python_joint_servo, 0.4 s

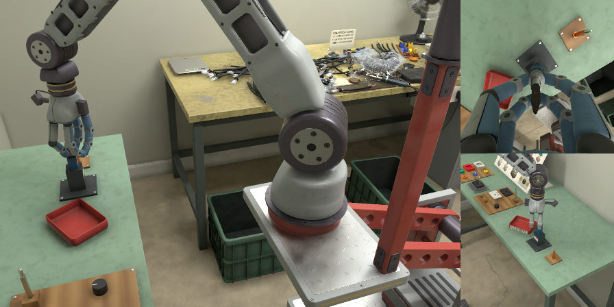R joints 33 30 102 0 48 92, 762 -300 119, 0 0 -100, -58 -81 0, 17, tips 19 -17 145, 18 16 145, -18 4 145, -18 -4 145. Torso joints 367. Camera 665 598 613, -27 -81 -52, -95 31 0
arm.servo_j([0.574, 0.526, 1.782, 0.004, 0.834, 1.613])
arm.gripper.move(0.017)
arm.move_thumb(0.019, -0.017, 0.145)
arm.move_index(0.018, 0.016, 0.145)
arm.move_middle(-0.018, 0.004, 0.145)
arm.move_ring(-0.018, -0.004, 0.145)
torso.move(0.367)

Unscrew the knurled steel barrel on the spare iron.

arm.servo_j([0.591, 0.527, 1.779, 0.007, 0.831, 1.069])
arm.gripper.move(0.003)
arm.move_thumb(0.018, 0.024, 0.115)
arm.move_index(0.018, -0.039, 0.095)
arm.move_middle(-0.018, -0.045, 0.090)
arm.move_ring(-0.018, 0.046, 0.090)
